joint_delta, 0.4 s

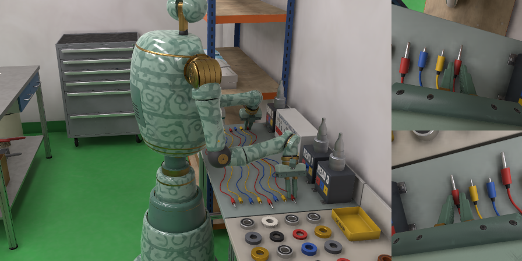R joints 6 10 3 97 33 -129 141, 358 -390 15, -8 -38 -92, -98 19 1, 12. L joints 29 7 -16 71 29 -116 129, 496 293 15, 6 37 -93, 98 -18 -1, 12. Torso joints 393. Base. Camera -472 -1634 908, 30 87 -39, 94 -33 0

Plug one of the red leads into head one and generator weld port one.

R500496502535526455495488 L491498508545514462486488 B500500500
